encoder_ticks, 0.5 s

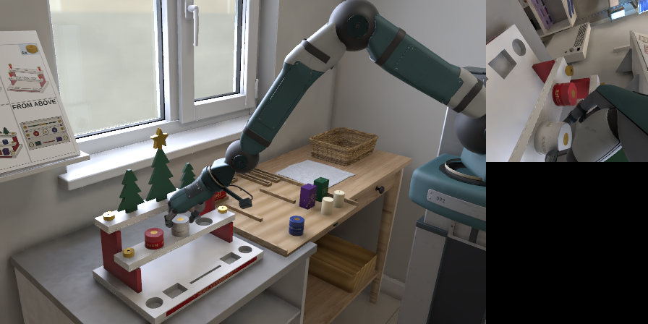R joints 52 51 99 -17 -46, 445 -518 935, -16 -51 -85, 96 -29 0, 24, tips 15 19 124, 15 72 125, 6 44 63. Torso joints 740. Base. Camera 1012 226 1439, -68 -65 -35, -70 72 3
2641,2627,3175,1853,1519,24,15,19,124,15,72,125,6,44,63,740,0,0,2048

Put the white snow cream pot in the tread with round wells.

2641,2637,3171,1847,1519,26,15,17,124,15,75,125,6,44,63,740,0,0,2048
